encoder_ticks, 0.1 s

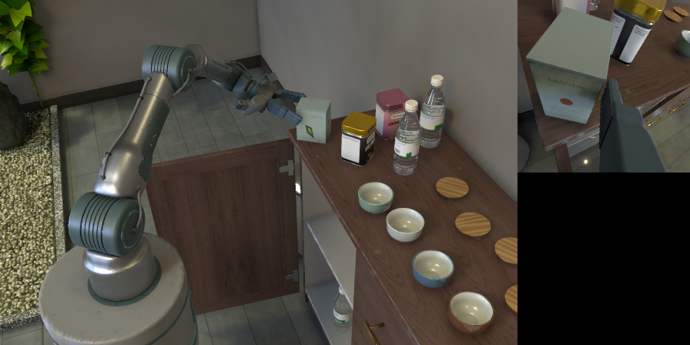R joints -45 58 70 -66 72 -56, 672 337 952, 62 -61 -50, -70 -72 0, 90. Torso joints 171. Camera -1 -983 1957, 29 72 -63, 90 -42 -7
1536,2709,2842,1295,2862,1412,90,171

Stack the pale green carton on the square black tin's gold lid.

1543,2715,2839,1289,2855,1413,90,171
